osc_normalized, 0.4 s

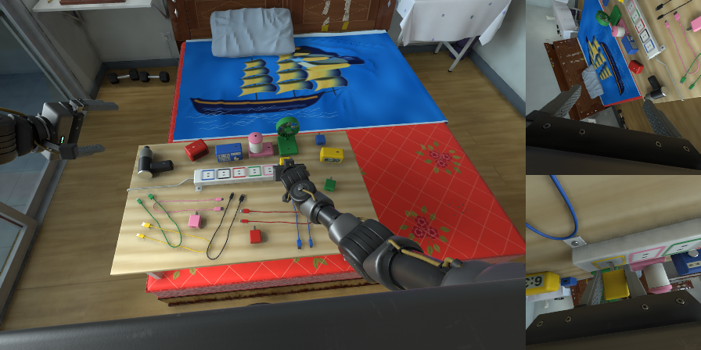R 672 -143 814, 74 0 -67, 0 100 0, 37. L 571 328 1173, 66 -43 -62, -35 55 -76, 110. Base. Head -5 57. Camera 118 -6 1613, 55 -5 -84, -9 -100 0

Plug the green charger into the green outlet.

[0.002, 0.000, 0.032, 0.002, -0.004, -0.002, 0.05, 0.000, 0.000, 0.000, 0.000, 0.000, 0.000, -1.00, 0.000, 0.000, 0.000, 0.000, 0.000]
